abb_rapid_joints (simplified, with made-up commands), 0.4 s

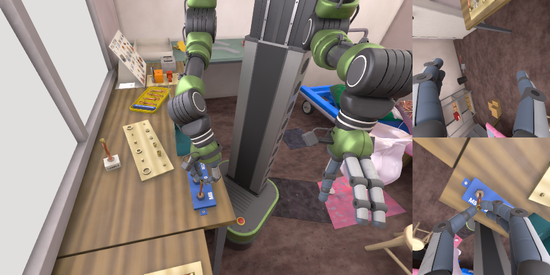R joints -35 7 70 34 -60 107, 420 73 118, 5 -7 -100, 7 -99 7, 10, tips 0 -16 146, 12 7 142, -12 16 146. L joints 29 -23 122 0 -94 1, 380 389 273, 62 35 -70, -61 -35 -71, 126, tips 0 75 145, 12 -74 147, -12 -74 147. Torso joints 843. Base. Camera 697 317 601, -58 -49 -65, -65 76 1
T_ROB_R: MoveAbsJ [-35.5,7.2,70.0,34.1,-59.8,107.3], v10, fine, tool0;
T_ROB_R: g_MoveTo 10.1;
T_ROB_R: Set_thumb [0.0,-15.9,145.9];
T_ROB_R: Set_index [11.5,6.9,141.8];
T_ROB_R: Set_middle [-11.5,15.7,146.4];
T_ROB_L: MoveAbsJ [29.0,-22.8,121.7,-0.1,-93.6,0.7], v10, fine, tool0;
T_ROB_L: g_MoveTo 126.1;
T_ROB_L: Set_thumb [0.0,75.2,145.4];
T_ROB_L: Set_index [11.5,-74.1,146.5];
T_ROB_L: Set_middle [-11.5,-74.1,146.5];
Set_torso [843.4];
Set_base [0.0,0.0,0.0];

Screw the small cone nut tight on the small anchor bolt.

T_ROB_R: MoveAbsJ [-36.3,7.6,69.4,34.0,-59.2,108.0], v20, fine, tool0;
T_ROB_R: g_MoveTo 9.5;
T_ROB_R: Set_thumb [0.0,-15.6,145.8];
T_ROB_R: Set_index [11.5,6.8,141.9];
T_ROB_R: Set_middle [-11.5,15.9,146.4];
